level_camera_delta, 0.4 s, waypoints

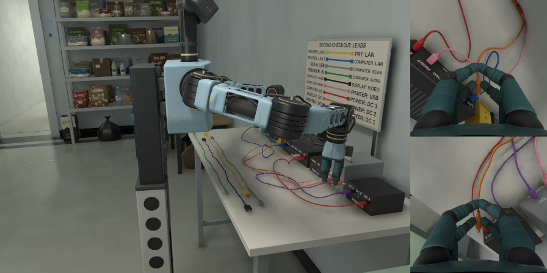R 401 450 974, -4 100 2, 54 0 84, 0, tips 19 -4 130, 19 5 132, -19 10 131, -19 -11 130. L 312 456 1462, -2 100 -4, -89 0 46, 0, tips 18 3 131, 19 -6 132, -19 -11 130, -19 10 130. Base. Camera 560, -1 29 96, 100 3 0

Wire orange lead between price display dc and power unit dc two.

R504528494500455499501t500530478i500455458m500458465r500541466 L522503366500557500501t500469476i500544459m500541466r500458465 B500500500
